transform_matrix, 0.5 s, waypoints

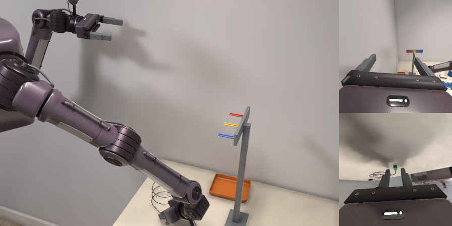R 486 -251 25, -10 73 -68, -99 -13 1, 30. L 485 99 618, 71 -70 -7, -70 -69 -17, 110. Camera -39 -1101 987, 47 74 -48, 85 -53 0
right matrix: 0.081 -0.992 -0.097 0.486 -0.676 -0.126 0.726 -0.251 -0.733 0.007 -0.680 0.025; gripper: 0.030
left matrix: -0.072 -0.699 0.711 0.485 -0.175 -0.693 -0.699 0.099 0.982 -0.174 -0.073 0.618; gripper: 0.110

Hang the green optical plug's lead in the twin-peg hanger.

right matrix: 0.085 -0.993 -0.084 0.486 -0.675 -0.120 0.728 -0.251 -0.732 -0.005 -0.681 0.017
left matrix: -0.072 -0.699 0.712 0.485 -0.175 -0.693 -0.699 0.099 0.982 -0.175 -0.072 0.618
